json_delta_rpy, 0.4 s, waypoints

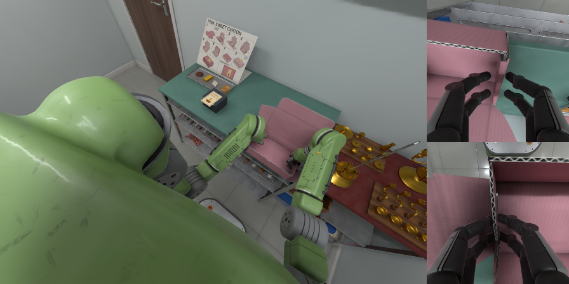R 537 -111 822, 1 0 -100, -2 100 0, 0, tips 18 -8 146, 18 5 146, -18 6 145, -18 -7 145. L 528 122 870, 48 -2 -88, -8 100 -6, 25, tips 19 20 146, 18 -20 146, -18 -20 146, -18 20 147. Base. Camera 84 42 1508, 38 31 -87, 64 -77 0

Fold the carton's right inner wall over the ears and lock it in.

{"right": {"position": {"x": 0.1, "y": 0.2, "z": -1.3}, "rotation": {"roll": 0.0, "pitch": 0.2, "yaw": 0.1}, "thumb": {"thumb_x": 0.2, "thumb_y": 16.0, "thumb_z": -8.0}, "index": {"index_x": 1.0, "index_y": -22.1, "index_z": -12.2}, "middle": {"middle_x": 1.0, "middle_y": -25.0, "middle_z": -14.9}, "ring": {"ring_x": 0.0, "ring_y": 26.8, "ring_z": -15.9}}, "left": {"position": {"x": -2.9, "y": -1.7, "z": -4.4}, "rotation": {"roll": 1.0, "pitch": 17.6, "yaw": -2.7}, "thumb": {"thumb_x": 0.0, "thumb_y": 0.1, "thumb_z": 0.0}, "index": {"index_x": 0.0, "index_y": -0.2, "index_z": -0.4}, "middle": {"middle_x": 0.0, "middle_y": 0.4, "middle_z": 0.1}, "ring": {"ring_x": 0.0, "ring_y": 0.8, "ring_z": -0.1}}, "base": {"forward": 0.1, "left": 0.1, "turn_left": 0.0}}
